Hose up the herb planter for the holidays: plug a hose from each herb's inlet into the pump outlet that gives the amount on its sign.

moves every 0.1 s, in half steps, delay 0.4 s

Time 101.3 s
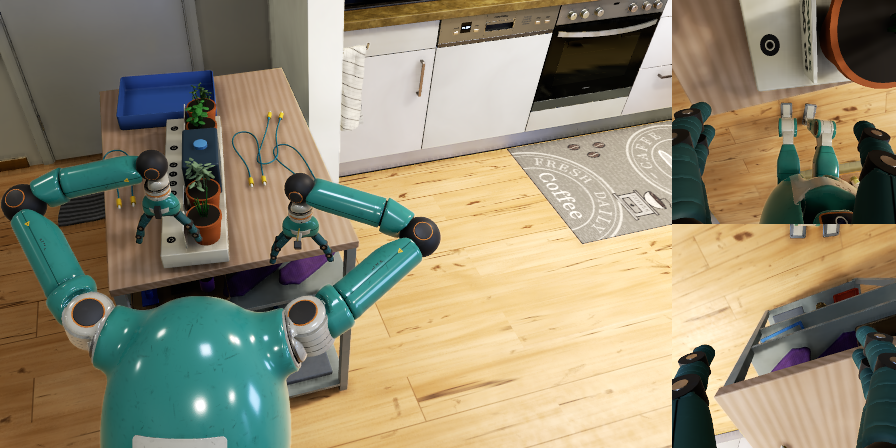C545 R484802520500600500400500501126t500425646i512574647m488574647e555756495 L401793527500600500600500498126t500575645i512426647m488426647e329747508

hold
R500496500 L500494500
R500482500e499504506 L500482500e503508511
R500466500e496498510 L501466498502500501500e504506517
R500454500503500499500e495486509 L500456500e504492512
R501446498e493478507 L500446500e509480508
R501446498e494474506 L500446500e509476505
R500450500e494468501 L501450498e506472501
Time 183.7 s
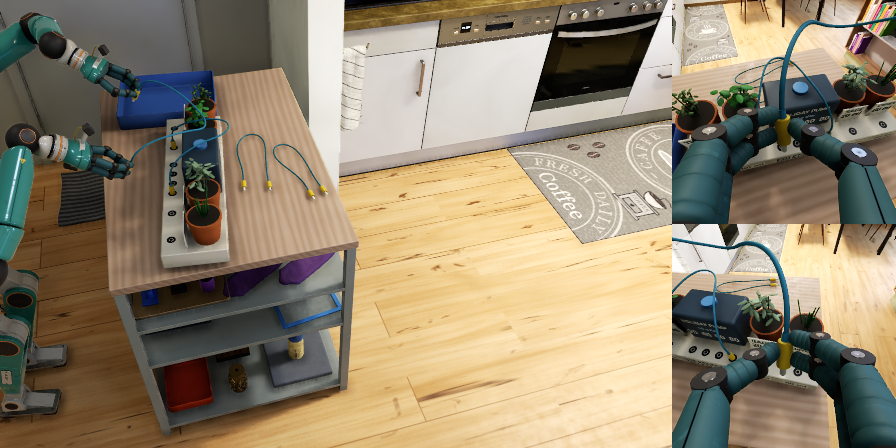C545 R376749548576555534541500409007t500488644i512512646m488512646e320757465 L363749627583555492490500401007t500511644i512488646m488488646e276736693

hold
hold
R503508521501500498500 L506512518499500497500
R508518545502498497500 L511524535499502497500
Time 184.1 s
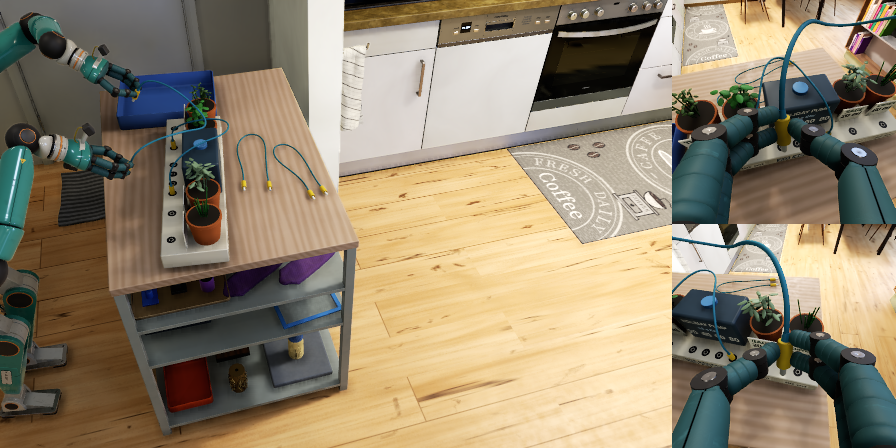C545 R376749548576555534541500409007t500488644i512512646m488512646e320757465 L363749627583555492490500401007t500511644i512488646m488488646e276736693

R514532572500498496500 L517534555499504494500
R517538590501496494500 L520538566500504493500
R517544602503496492500 L522546575500504493500
R517544602503496492500e524528576 L523548578498504492500
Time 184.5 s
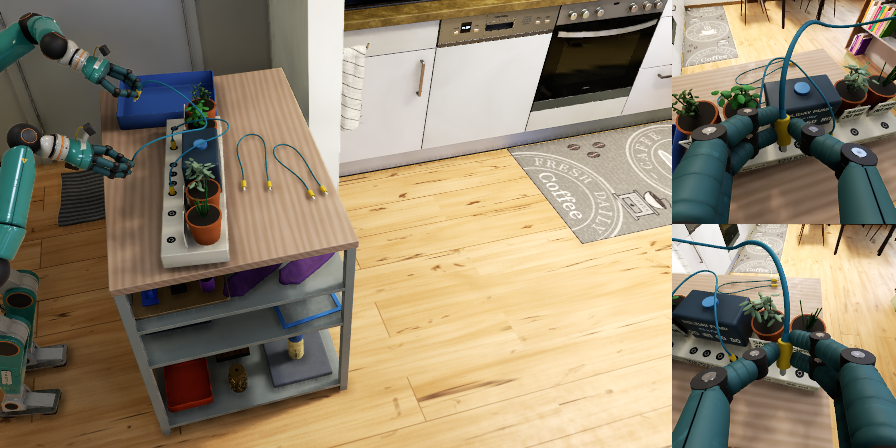C545 R376750550576555535541500409007t500488644i512512646m488512646e320757467 L364751629583554491489500401007t500511644i512488646m488488646e275736694

R517544602503496492500e519524575 L523548580499504490500
R517542602503496492500t500524487i500481491m500480490e514526577 L523548580499504490500
R517544602503496492500t500526484i500478489m500477488e508528578 L523550578499504490500
R516544599504496490500t500529482i500476488m500475487e504526578 L522550575499504490500
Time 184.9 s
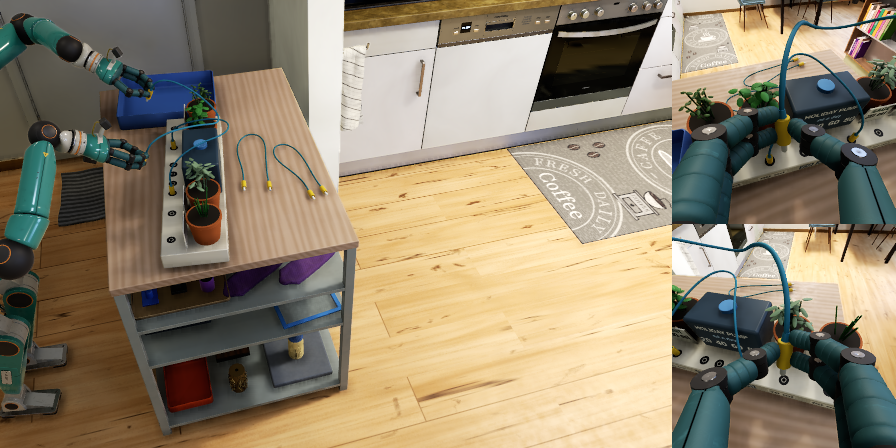C545 R380760573578550538544499410007t500488644i512512646m488512646e327765484 L369761646586550488486500401007t500511644i512488646m488488646e262741701

R514548596504496490500e500528573 L513556562500506486500
R509552588505494489500e494532562 L504562547501508479500
R500560568507492481500e485548535 L497568531501510475500
R491570549510490473500 L492570521500512474500
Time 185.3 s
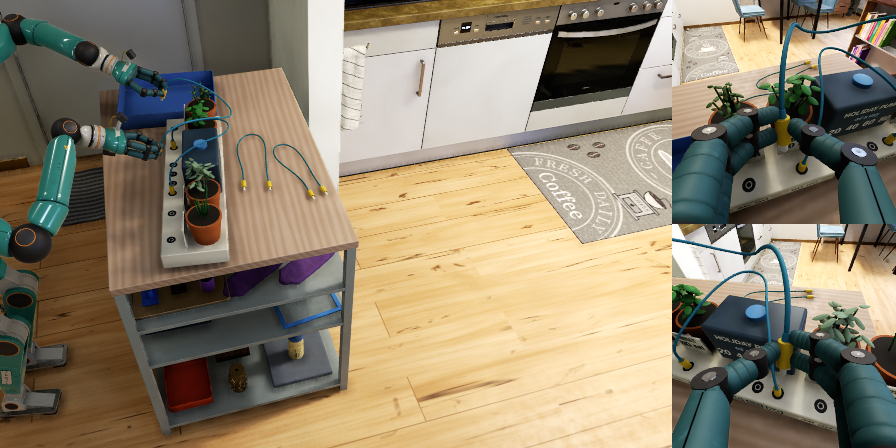C545 R383768592579546540546498411006t500489644i512512646m488512646e330768497 L374770660589544485484500401007t500511644i512488646m488488646e256742703

R484580537510488469500e459594505 L491570515500512474500t500478488i500517492m500518491
R481580535508488468500t500526485i500478489m500477489e441612508 L491566515500510474500t500480489i500516493m500517492
R481576526507490469500t500528483i500476488m500475487e429614512 L492562514500506477500
R487566518508492472500e427600511 L493554512499504478500
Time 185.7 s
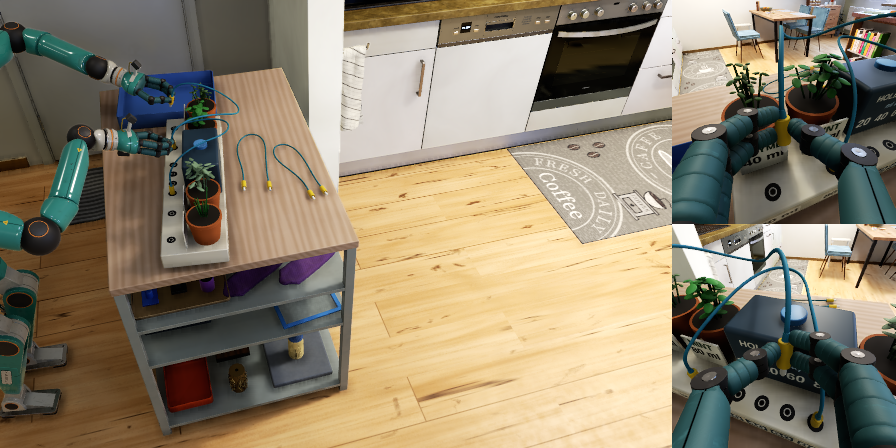C545 R384779609582535546550497413006t500489644i512512646m488512646e328776510 L375784670593530480478503403007t500511644i512488646m488488646e251750705

R493550507505494480500e443570509 L496542507501504484500
R498534503503496488500t500526484i500478489m500477488e461542506 L499528502501502491500
R500514500t500521489i500482492m500481491 L500510500500500496500
Rt500520490i500483493m500482492 L500506500
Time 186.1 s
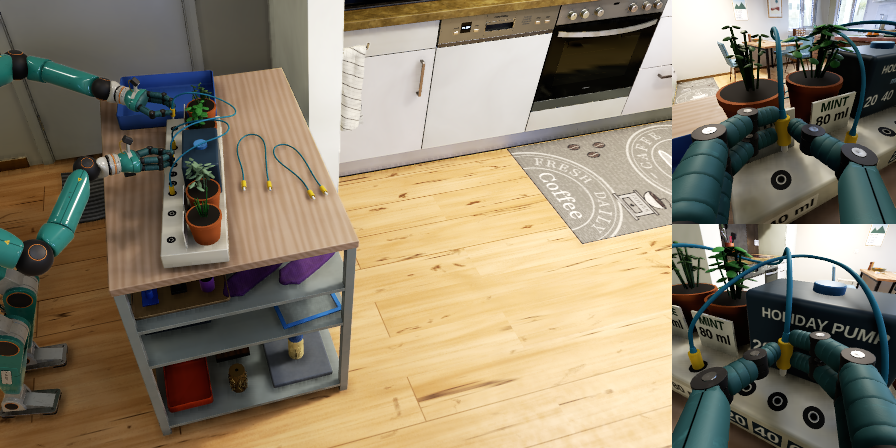C545 R380795616583513554555490417006t500489644i512512646m488512646e317797512 L372797673596513474473507404006t500511644i512488646m488488646e245774703

hold
Ri500483492
hold
hold
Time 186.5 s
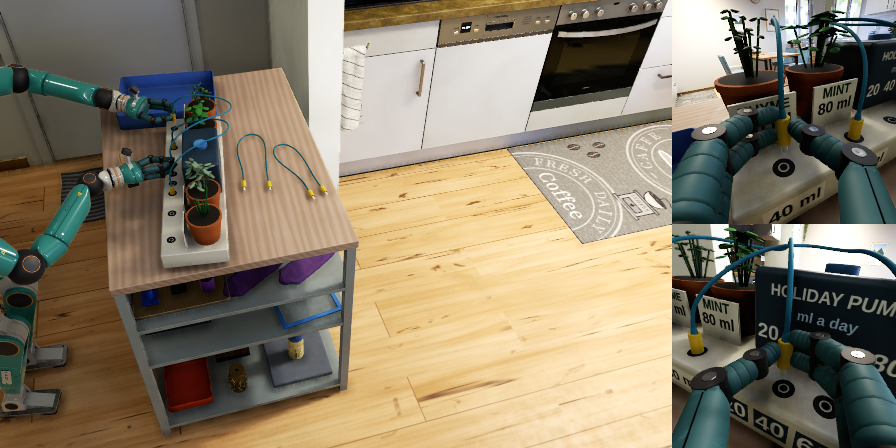C545 R380801617582506556557488418006t500489644i512512646m488512646e308808514 L372802674596508473472509404006t500511644i512488646m488488646e243784700

hold
L501498498
hold
L500498500
hold
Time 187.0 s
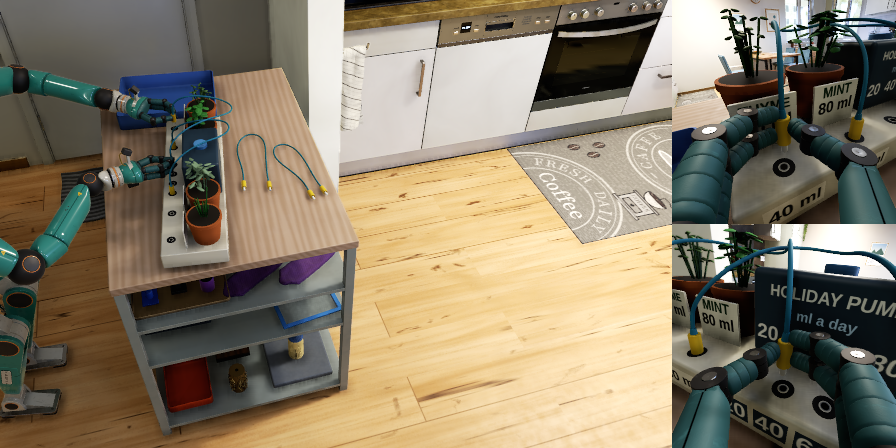C545 R380801617582506556557488418006t500489644i512512646m488512646e308808513 L372802674596508473472509404006t500511644i512488646m488488646e243784700

hold
R498506499 L496508502
R496512495498500499500e483516501 L492516505
R496516495e477522502 L495518504499500497500
R497514498e481518505 L496516502
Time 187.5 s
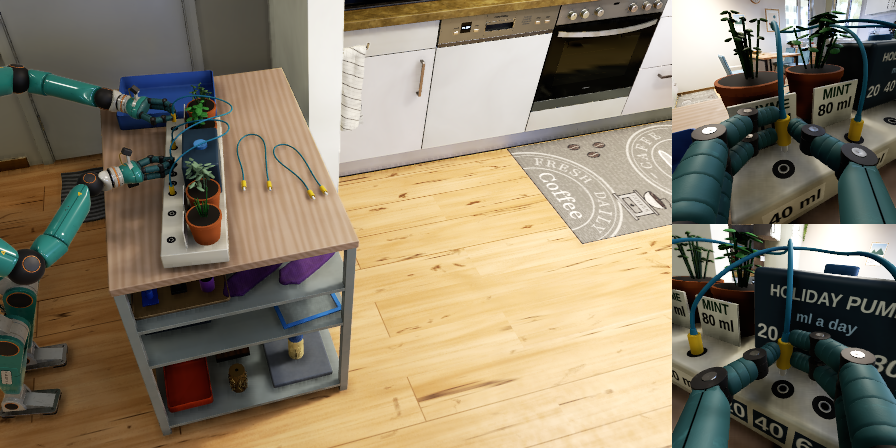C545 R380800617582506556557488418006t500489644i512512646m488512646e308808513 L372801673596508473472509404006t500511644i512488646m488488646e243784700

R500514500 L499516502
R500512500 L500512500
R500512500 L501510498
R500510500 L500510500e502498501
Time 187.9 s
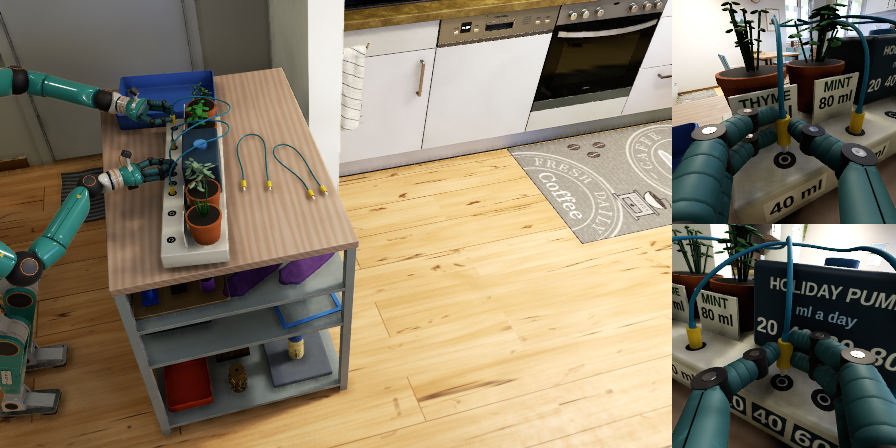C545 R379802616583506556556487418006t500489644i512512646m488512646e306810514 L371804674596507473472509404006t500511644i512488646m488488646e242786699

R500512500 L500512500
R500516500t500523487i500480491m500479490 L500514500
Rt500526485i500478489m500477489 Lt500479489i500517493m500518492
R500514500t500529482i500476487m500475487 Lt500476486i500520491m500521490
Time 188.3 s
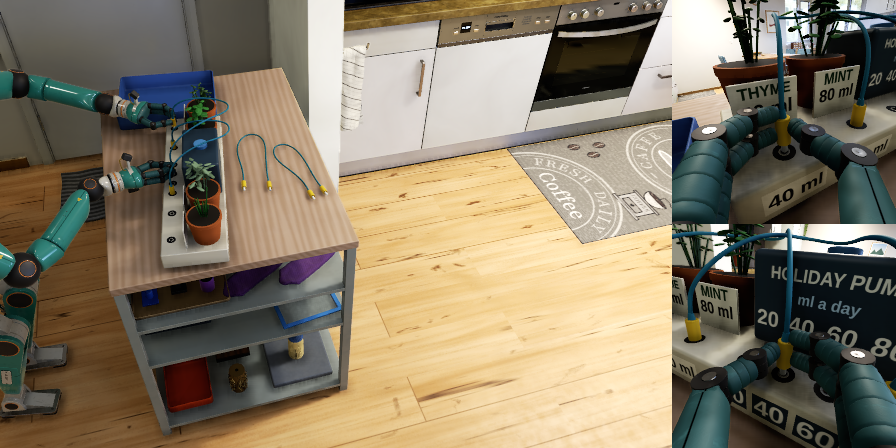C545 R379805616583506556556487418006t500489644i512512646m488512646e304812514 L371807674596506473472509404006t500511644i512488646m488488646e242788698

Lt500480490i500516493m500517493
hold
Ri500476488
R502512501 L499516502
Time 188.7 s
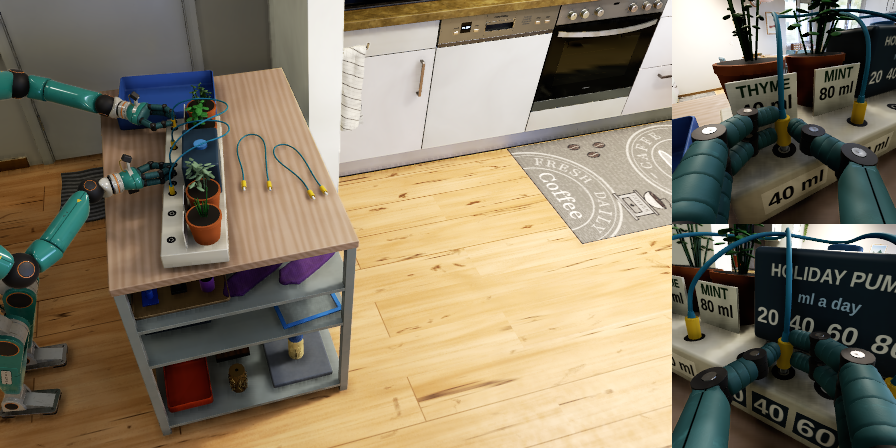C545 R379806616583505556556487418006t500489644i512512646m488512646e303813515 L371807674596506473472510404006t500511644i512488646m488488646e242788698

R502518501 L499522502
R503522499 L499528502500500504500
R503526499496502502500 L499534502499500506500
R503528499495502504500 L496538502497500508500e499498502
R504532498 L495544504t500477487i500519491m500520491e496498502
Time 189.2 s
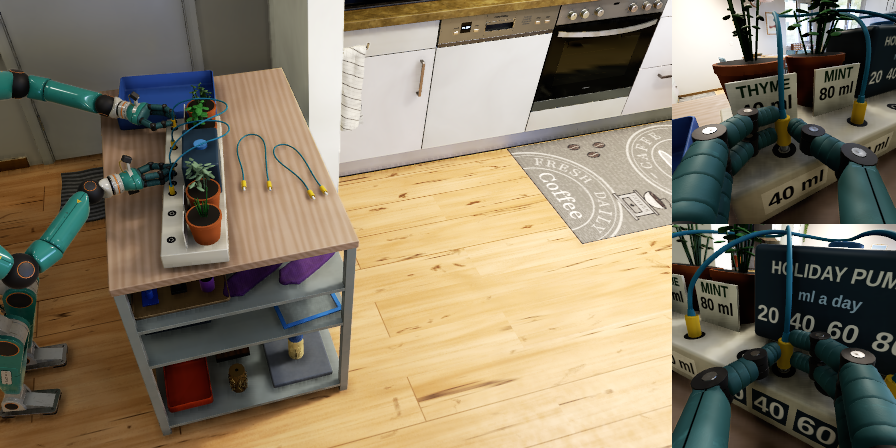C545 R379806616583505556556487418006t500489644i512512646m488512646e303813515 L371807674596505473472510404006t500511644i512488646m488487646e242788698

R505536496496502507500 L494548501498498511500t500480489i500516492m500517492e496504500
R505504503500500500500 L505504503500500500500t500476487i500519491m500519491
hold
hold
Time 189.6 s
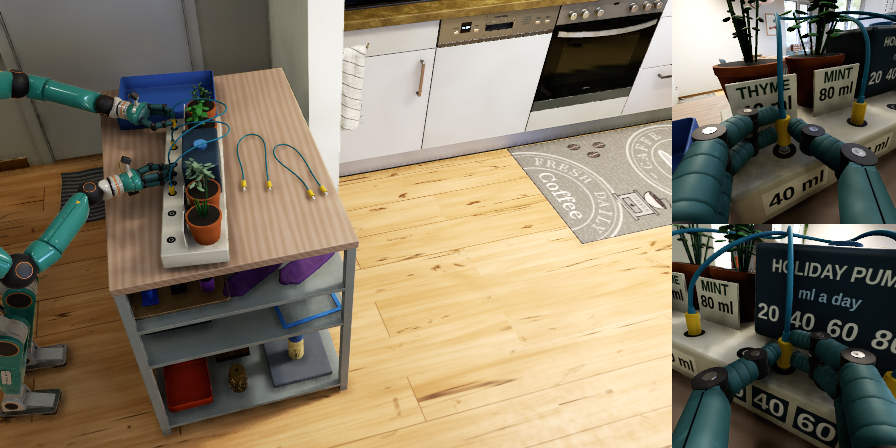C545 R379807616583504556556486418006t500489644i512512646m488512646e302813515 L371807674596505473472510404006t500511644i512488646m488488646e243787698

hold
hold
L501506503i500520491m500520491
L499502502501500503500t500472484i500522489m500523489
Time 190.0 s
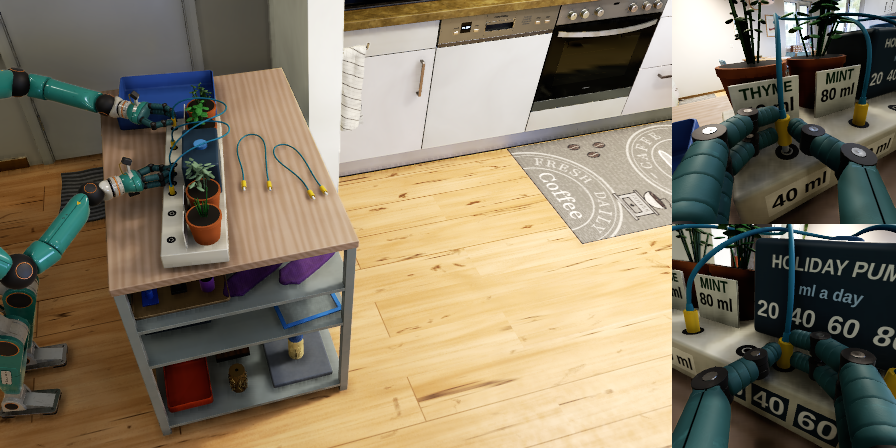C545 R379808616583504556556486418006t500490644i512512646m488512646e301814515 L371807675596504472472511405006t500511644i512488646m488488646e243787698

L500496500500498504500t500471482i500524488m500524488
L500492500
L499492497499500502500
hold
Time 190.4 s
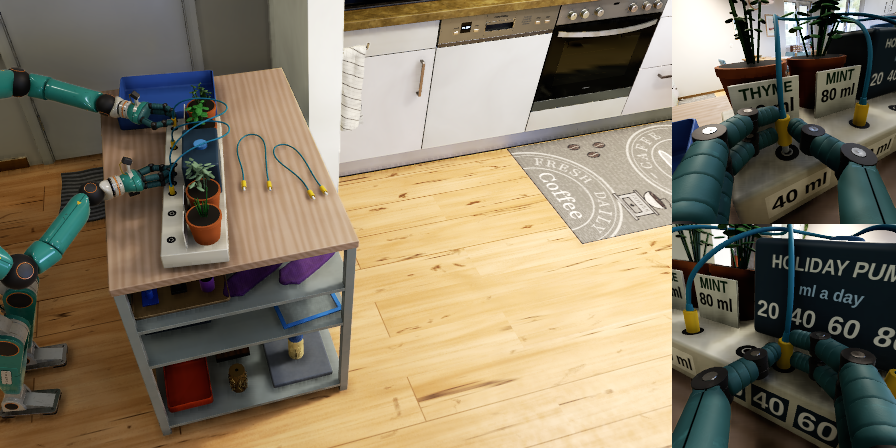C545 R379808616583504556556486418006t500489644i512512646m488512646e301814515 L371807675596505472472510405006t500511644i512488646m488488646e243787699

L500498500499500502500
L500502500
hold
hold
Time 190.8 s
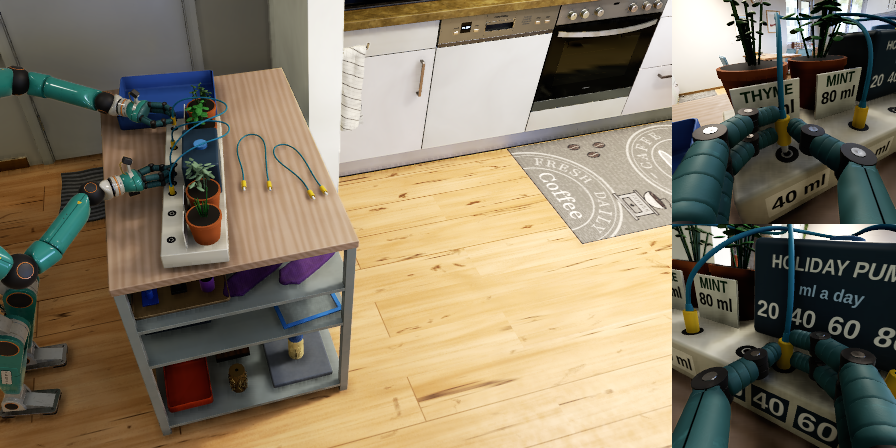C545 R379808616583504556556486418006t500489644i512512646m488512646e301814515 L371805675596507473473509404006t500511644i512488646m488488646e242785699

hold
L499504502
L501506503
hold
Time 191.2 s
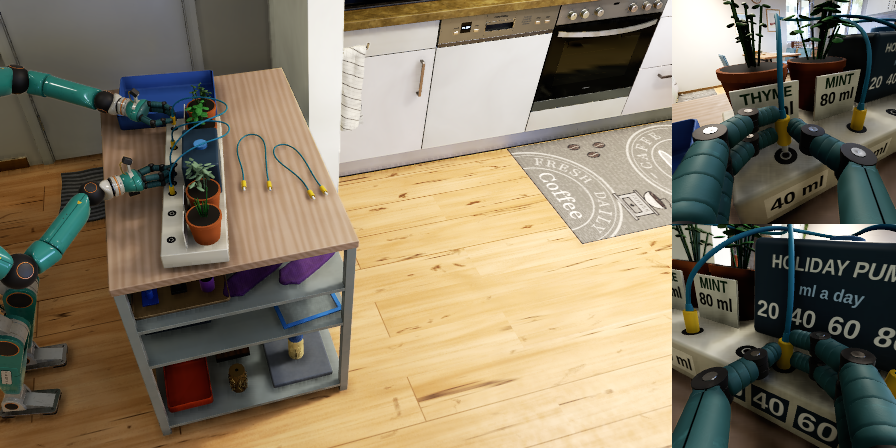C545 R379808616583504556556486418006t500489644i512512646m488512646e301814515 L371805675596507473473509404006t500511644i512488646m488488646e242785700

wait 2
L499502497501500498500
L500502496
L500502496503500499500e502496501
L501502498503500499500
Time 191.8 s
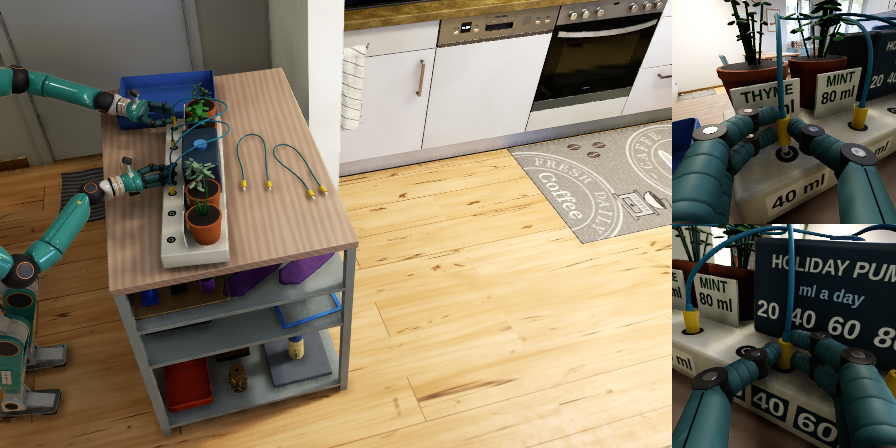C545 R379808616583504556556486418006t500489644i512512646m488512646e301814515 L371805675596507473473509404006t500511644i512488646m488488646e242785700

L500506500
L500512500
L500512500
L500512500
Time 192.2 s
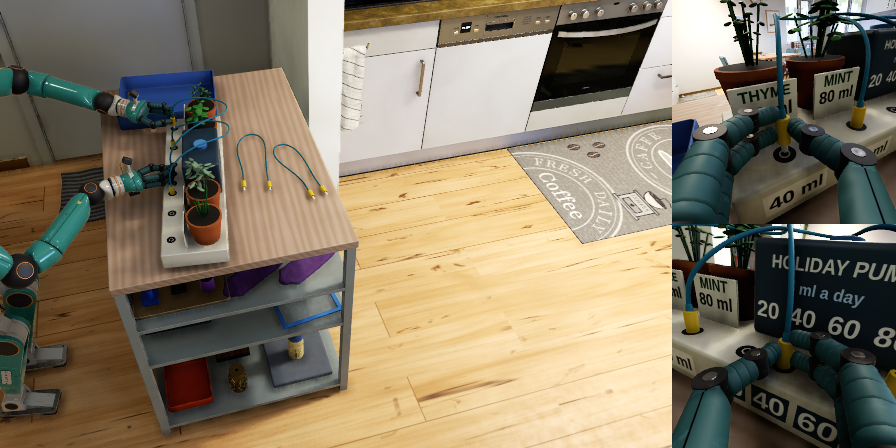C545 R379808616583504556556486418006t500489644i512512646m488512646e301814515 L371805674596507473473511404006t500511644i512488646m488488646e242785699

L500514500
L500516500t500474485i500521490m500522489
L500514500t500472482i500523488m500524487
hold
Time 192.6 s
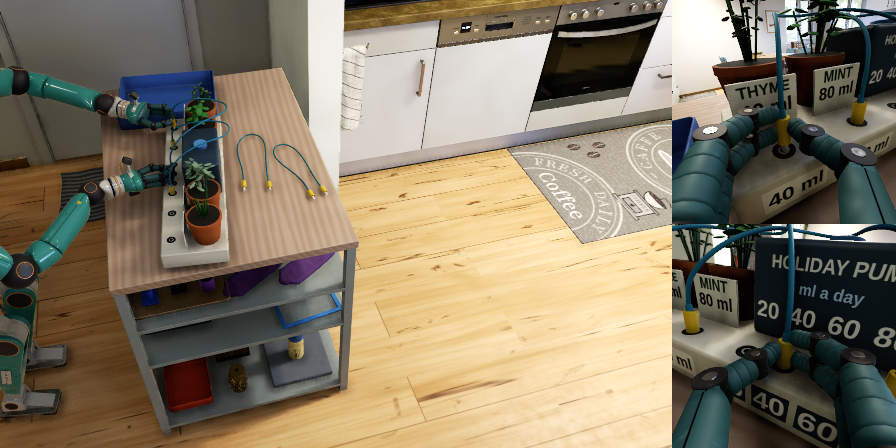C545 R379808616583504556556486418006t500489644i512512646m488512646e301814515 L371807674596506473473511404006t500511644i512488646m488488646e243786699

Rt500525485i500478489m500477489 L500514500t500476486i500520490m500520490
Rt500528483i500476487m500475487 Lt500480490i500516493m500517493
Lm500517492
L500520500
L500524500
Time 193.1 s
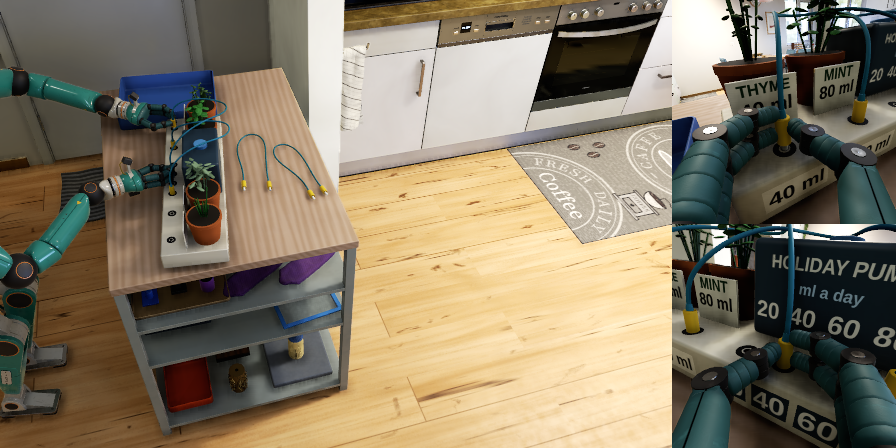C545 R379808616583504556556486418006t500489644i512512646m488512646e301814515 L371807674596506473473512404006t500511644i512488646m488488646e243786699

L499530502
L497538501499500506500
L496544502
L496550502498500511500
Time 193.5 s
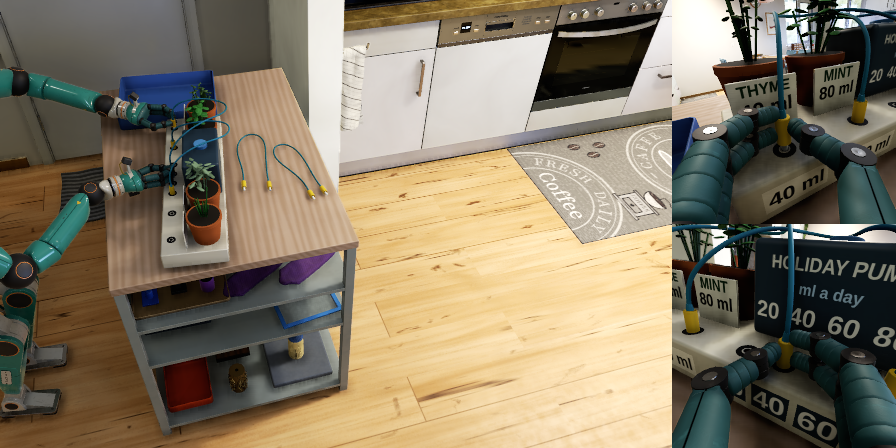C545 R379808616583504556556486418005t500489644i512512646m488512646e301814515 L371807674596505473473512405006t500511644i512488646m488488646e243786699

R507506504 L507506504499500502500
hold
hold
L501508503
hold
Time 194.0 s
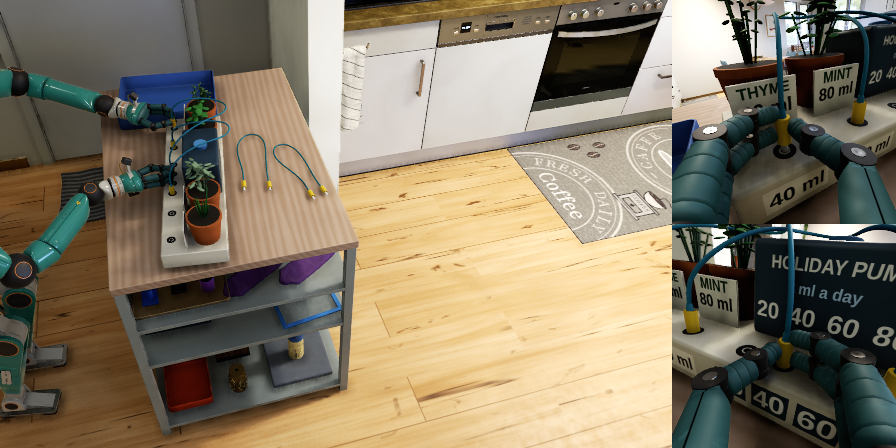C545 R379808616583504556556486418005t500489644i512512646m488512646e301813515 L371807674596505473473512405006t500511644i512488646m488488646e243786698

Lt500477487i500519491m500519491
Lt500474485i500521490m500522490
Lt500471482i500524488m500524488
L502506501500500500500
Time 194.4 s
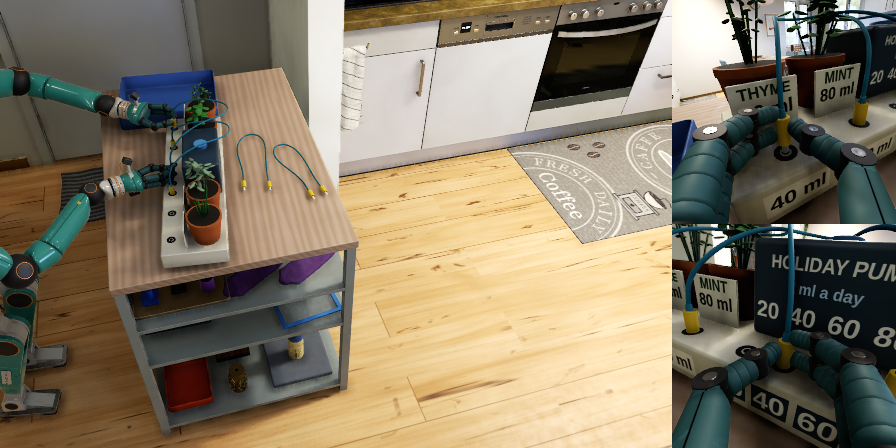C545 R379808616583504556556486418006t500489644i512512646m488512646e301814515 L371807674596505473473512405006t500511644i512488646m488488646e243786699

hold
L502502501
L499500502t500476487i500519491m500520491
L498492499499500502500t500480489i500517492m500517492
L499484497
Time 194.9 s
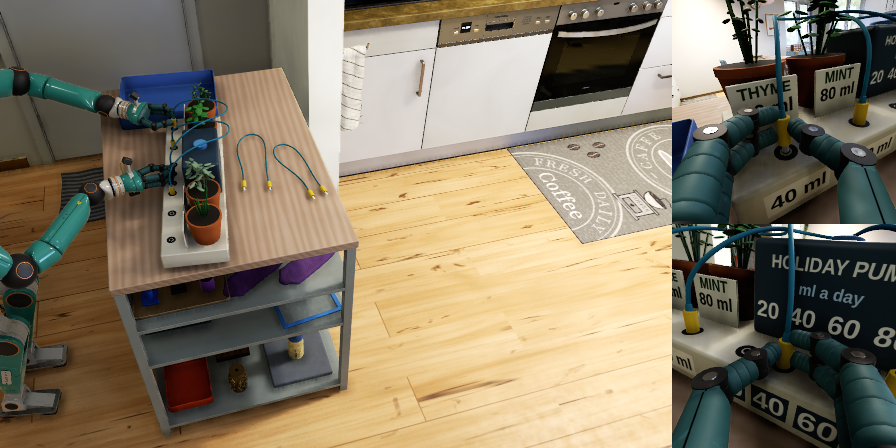C545 R379808616583504556556486418006t500490644i512512646m488512646e301814515 L371807674596505473473512405006t500511644i512488646m488488646e243786699

L499484497
L500492500499500502500
hold
hold
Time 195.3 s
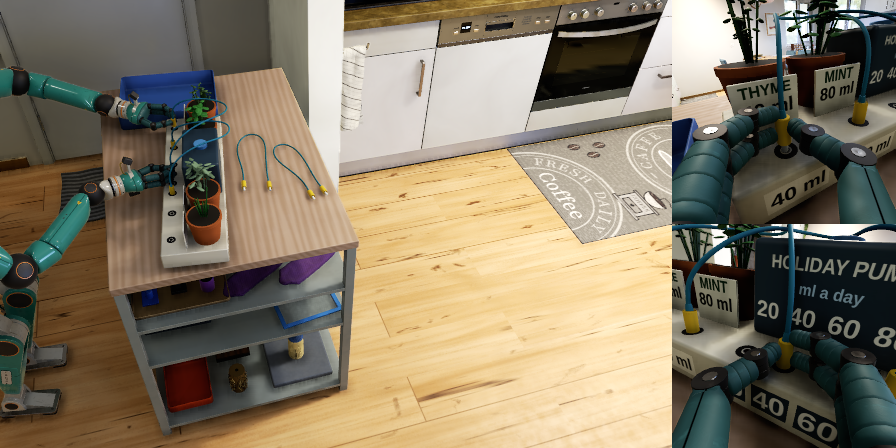C545 R379808616583504556556486418006t500490644i512512646m488512646e301814515 L371806674596505473473512405006t500511644i512488646m488488646e243786699

hold
hold
L502506501501500498500
L503508502
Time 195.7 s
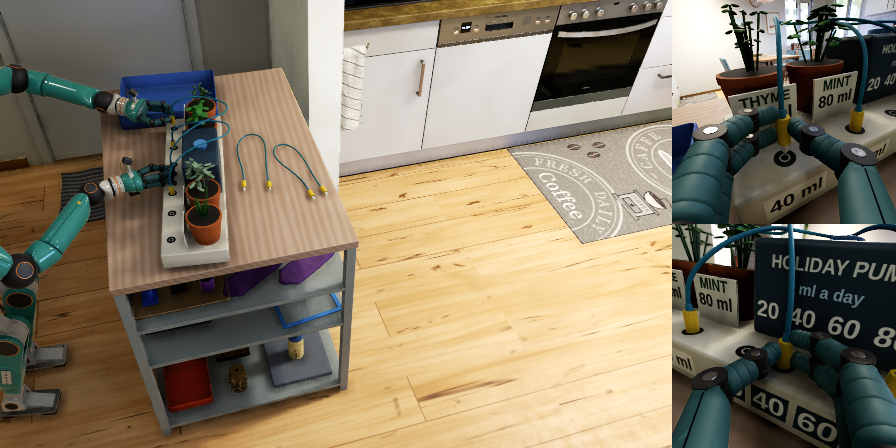C545 R379808616583504556556486418006t500490644i512512646m488512646e301814515 L371804674596506473473511404006t500511644i512488646m488488646e242784700

L503510502
L503510499
L502512501
L502512501
L502512501
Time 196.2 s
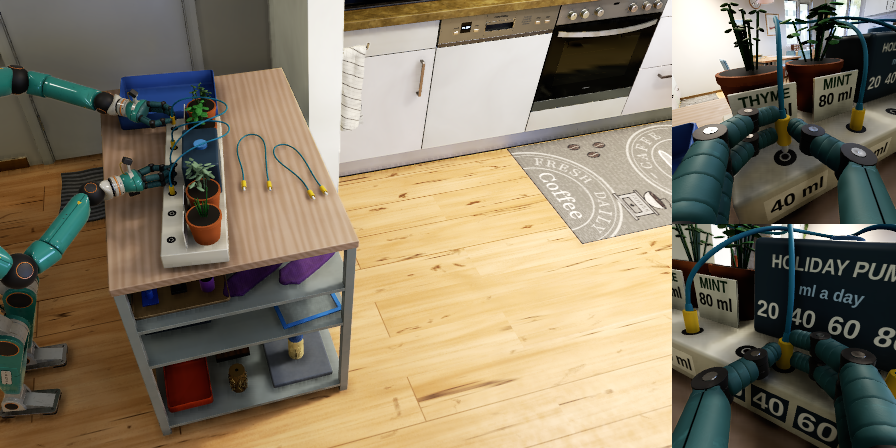C545 R379808616583504556556486418006t500490644i512512646m488512646e301814515 L371804674596505473473512405006t500511644i512488646m488488646e242785699

L502512501
L502514501
L502516501500500500500
L502520501
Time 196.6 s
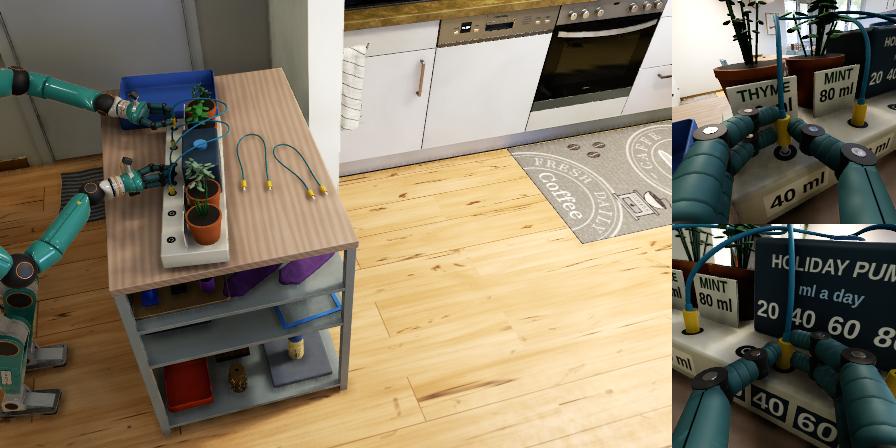C545 R379808616583504556556486418006t500490644i512512646m488512646e301814515 L371807674596505473473512405006t500511644i512488646m488488646e243786699

hold
hold
L501518503
L502514501
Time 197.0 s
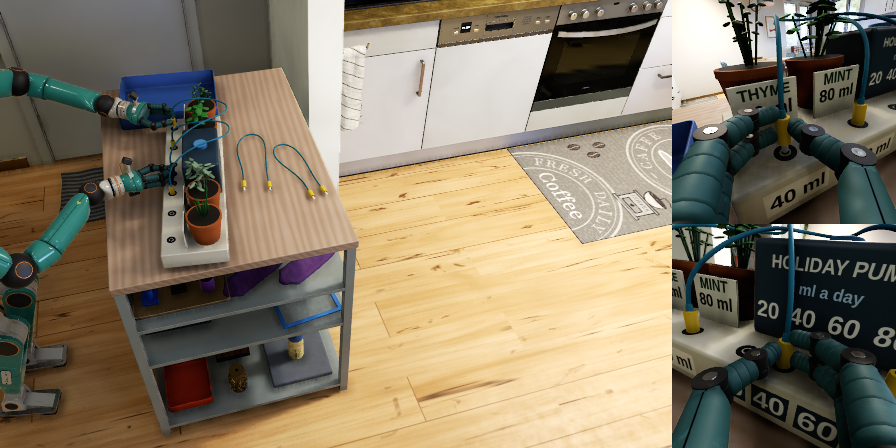C545 R379808616583504556556486418005t500490644i512512646m488512646e301813515 L371806674596504473473513405006t500511644i512488646m488488646e243786698

L502504501
L500494500
L500486500
L502486501
L502494501
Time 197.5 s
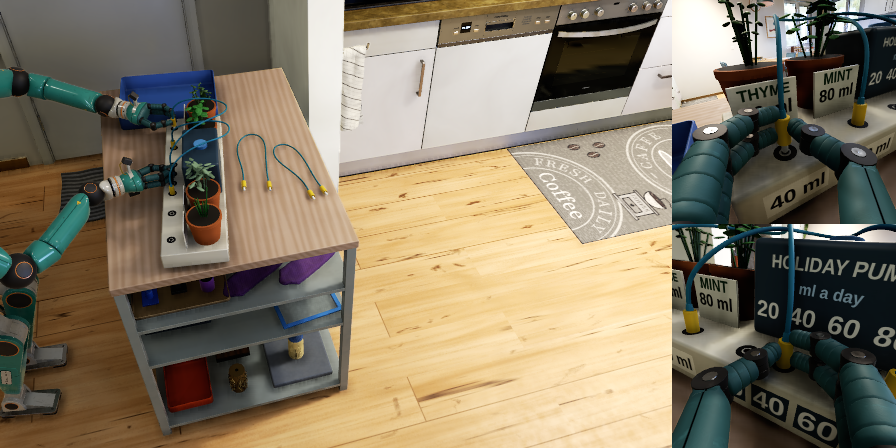C545 R379808616583504556556486418005t500490644i512512646m488512646e301814515 L371807674596504473473512405006t500511644i512488646m488488646e243786699

hold
hold
L502504501
hold
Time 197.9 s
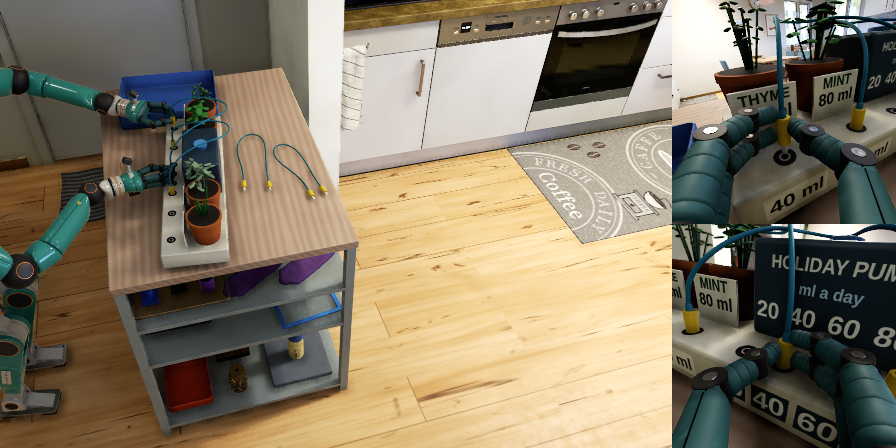C545 R379808616583504556556486418005t500490644i512512646m488512646e301814515 L371804674596505473473512405006t500511644i512488646m488488646e243785699

hold
L501500498500494500500
L502498497499488502500
L502500497499484502500
L502500497500480500500
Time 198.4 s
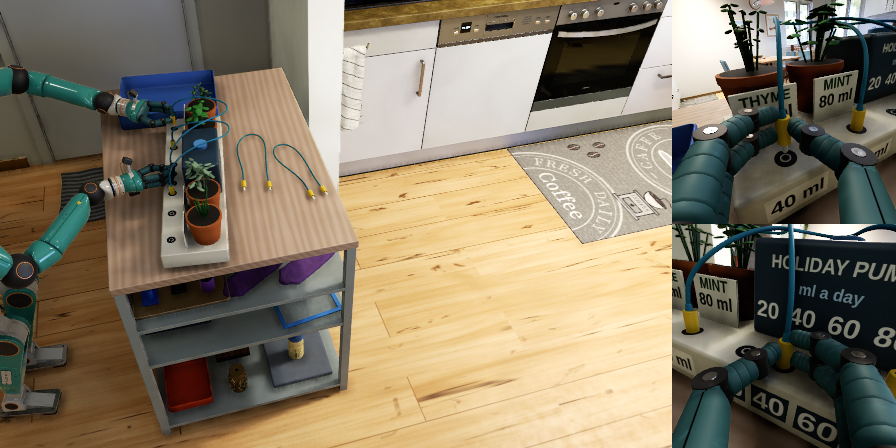C545 R379808616583504556556486418005t500490644i512512646m488512646e301814515 L371804674596505473473512405006t500511644i512488646m488488646e243785699

R505504503499500502500 L502502497500476500500e491610417
R507504504 L501502498499476497500
R507504504499500502500 L501504498499480497500e503582412
L500506500499484497500
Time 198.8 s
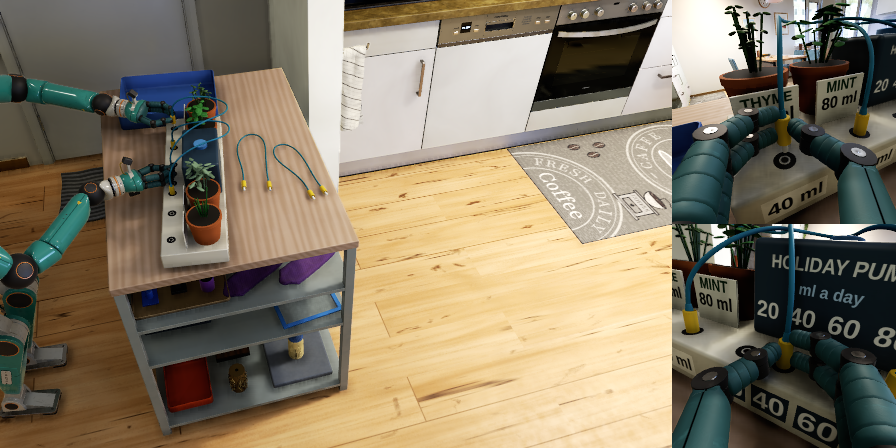C545 R379808616583504556556486418005t500490644i512512646m488512646e301814515 L371804674598505480480511403006t500511644i512488646m488488646e240793695

hold
hold
hold
hold
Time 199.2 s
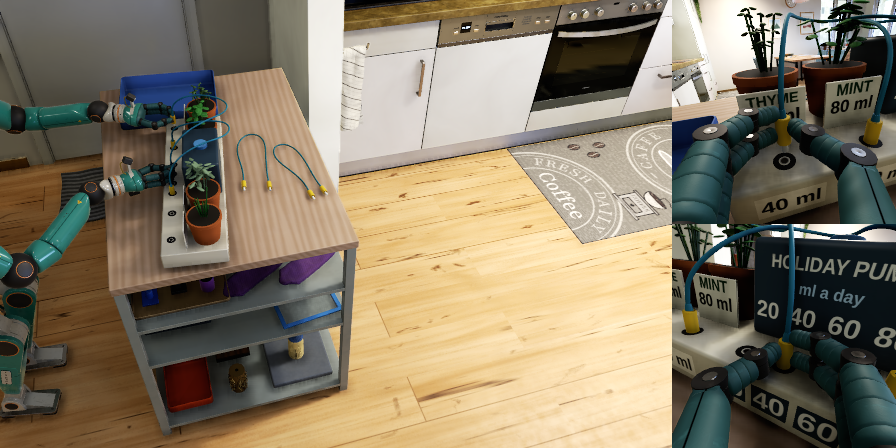C545 R379808616583505556556486418005t500490644i512512646m488512646e301813515 L371804674600505497496511401006t500511644i512488646m488488646e240813678

L502504501e503506492
L501508503499500502500e502508489
L501510503e501508491
L502510504e501506491
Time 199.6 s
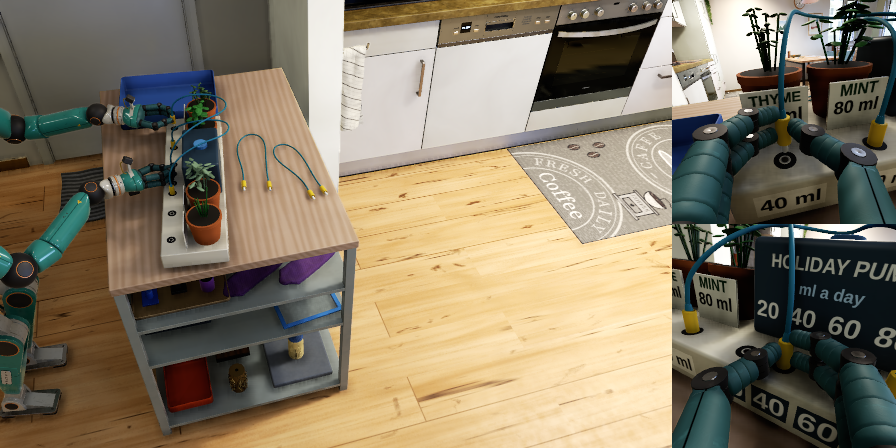C545 R379808616583505556556486418005t500490644i512512646m488512646e301813515 L371804674600504500500511401006t500511644i512488646m488488646e240817674

L503512502
L502512501
L500514500e499506490
L502512501e501508487
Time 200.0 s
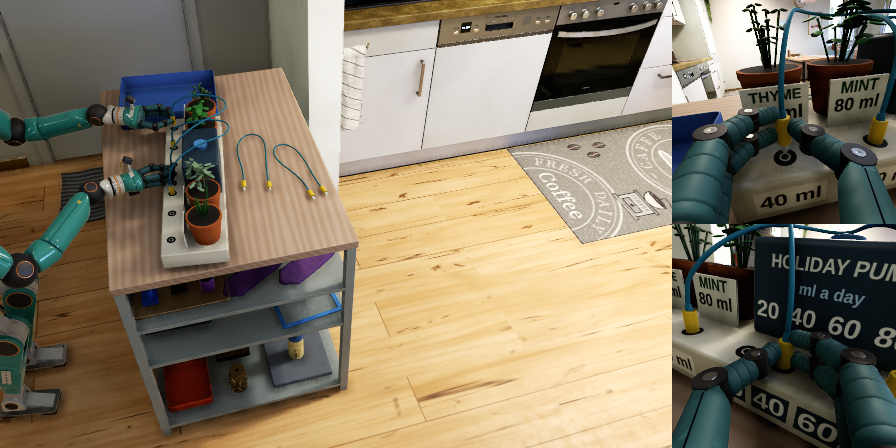C545 R379808616583505556556486418005t500490644i512512646m488512646e302813515 L371806674600505500500511401006t500511644i512488646m488488646e240818672

L502512501e501506491
L502516501t500478488i500518491m500519491e499502497
L502516501t500475486i500520490m500521490e498502499
L502514501501500503500t500473483i500523488m500523488
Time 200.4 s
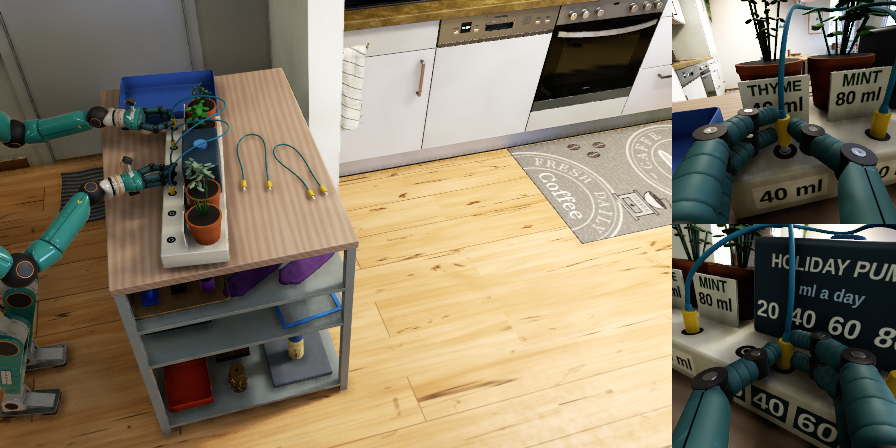C545 R379808616583505556556486418005t500490644i512512646m488512646e302813515 L371807674600504500500511401006t500511644i512488646m488488646e240819671

Lt500471483i500524488m500524488
L503508502
hold
L503512502
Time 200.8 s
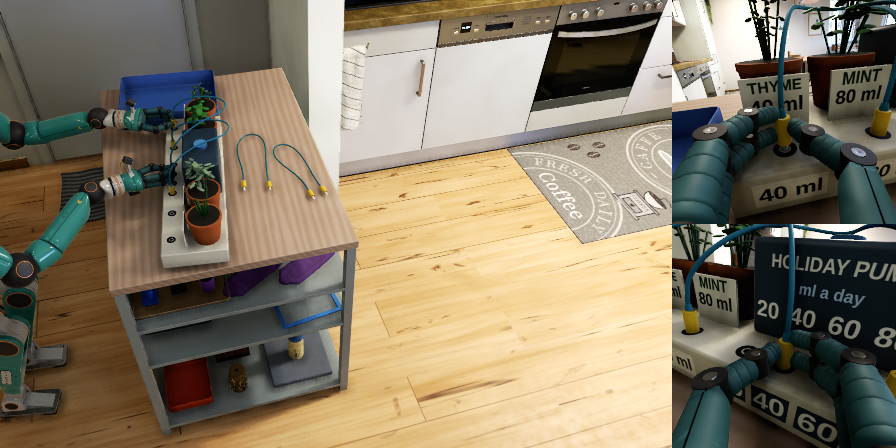C545 R379808616583505556556486418005t500490644i512512646m488512646e302813515 L370808674600504500500511401006t500511644i512488646m488488646e240819669

L502518501
L502522501500500504500
L501526503
L501530503499500506500
